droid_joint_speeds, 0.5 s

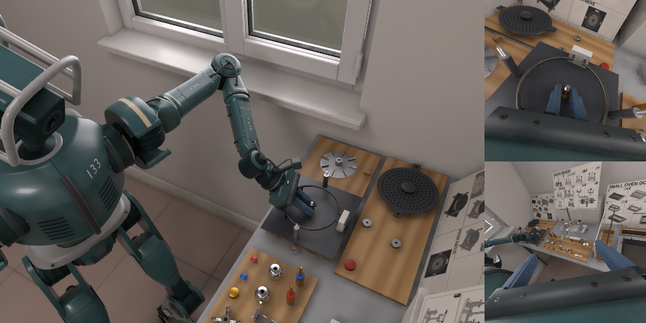R joints 98 89 -39 124 -50 73 9, 316 -244 458, 56 68 -47, 73 -67 -10, 110. L joints 95 100 -120 130 18 -56 -94, 401 472 68, 68 36 -64, 46 -89 0, 16. Torso joints 380. Base. Camera 779 -94 994, -51 45 -74, 70 71 -6

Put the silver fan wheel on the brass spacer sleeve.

[0.00, 0.00, 0.00, 0.00, 0.00, 0.00, 0.00, 0.00, 0.00, -0.01, 0.01, 0.00, 0.02, -0.01, -0.02, 0.66, 0.000, 0.000, 0.000, 0.000]
